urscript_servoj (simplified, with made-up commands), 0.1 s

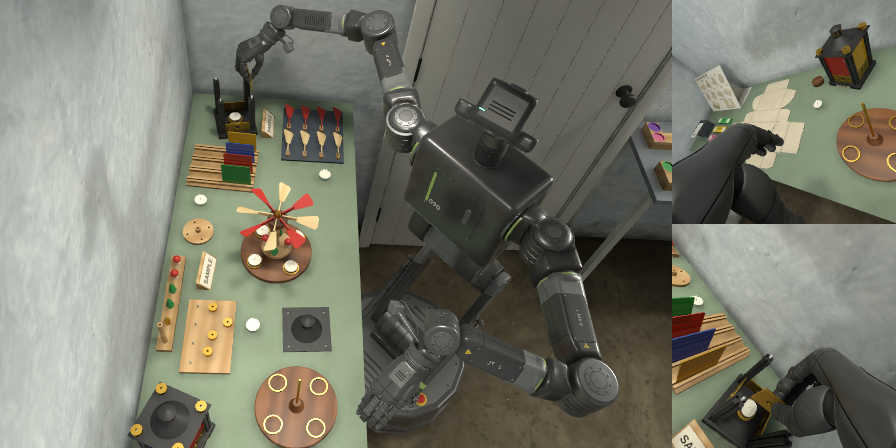R joints 77 126 -99 64 140 -49 -60, 57 -808 222, 4 -4 -100, 93 -37 5, 0, tips 15 39 124, 22 53 125, 4 53 124, -13 51 122, -28 51 109. L joints 86 53 -78 116 59 -81 62, 483 203 287, 0 0 -100, -100 0 0, 96, tips 15 12 123, 21 -106 124, 4 -106 125, -13 -107 122, -28 -104 102. Torso joints 363. Base. Camera 939 374 1521, -45 -37 -81, -74 67 10
right: servoj([1.3427, 2.1982, -1.7275, 1.1181, 2.4462, -0.8557, -1.0443])
right: rq_move(255)
right: set_thumb([0.015, 0.039, 0.124])
right: set_index([0.022, 0.053, 0.125])
right: set_middle([0.004, 0.053, 0.124])
right: set_ring([-0.013, 0.051, 0.122])
right: set_little([-0.028, 0.051, 0.109])
left: servoj([1.5052, 0.9309, -1.3590, 2.0160, 1.0334, -1.4172, 1.0823])
left: rq_move(0)
left: set_thumb([0.015, 0.012, 0.123])
left: set_index([0.021, -0.106, 0.124])
left: set_middle([0.004, -0.106, 0.125])
left: set_ring([-0.013, -0.107, 0.122])
left: set_little([-0.028, -0.104, 0.102])
set_torso([0.363])
set_base([0.000, 0.000, 0.0000])

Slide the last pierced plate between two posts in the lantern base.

right: servoj([1.3561, 2.1911, -1.7507, 1.1115, 2.4513, -0.8453, -1.0575])
right: set_thumb([0.016, 0.052, 0.120])
right: set_index([0.020, 0.045, 0.122])
right: set_middle([0.004, 0.050, 0.123])
right: set_ring([-0.013, 0.049, 0.121])
right: set_little([-0.027, 0.051, 0.109])
left: servoj([1.5046, 0.9319, -1.3592, 2.0162, 1.0330, -1.4163, 1.0818])
